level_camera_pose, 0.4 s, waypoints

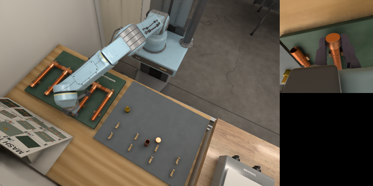R -260 830 323, -5 100 -7, -88 -1 47, 25. Base. Camera 883, 6 88 47, 100 -7 0
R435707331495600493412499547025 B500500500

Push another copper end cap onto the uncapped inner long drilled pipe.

R436709331495600493412499547000
